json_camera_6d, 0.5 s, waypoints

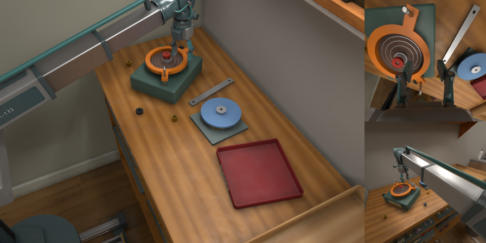R 0 -263 1243, 0 67 75, 87 36 -33, 56. Base. Camera 916, -1 -66 -75
{"arm": {"position": [0.000, -0.263, 1.243], "rotation": [0.492, -0.651, 0.579, 0.871, 0.365, -0.330], "gripper": 0.056}, "base": [0.000, 0.000, 0.000]}

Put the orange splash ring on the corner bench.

{"arm": {"position": [0.005, -0.236, 1.269], "rotation": [0.479, -0.659, 0.580, 0.878, 0.355, -0.322], "gripper": 0.056}, "base": [0.000, 0.000, 0.000]}
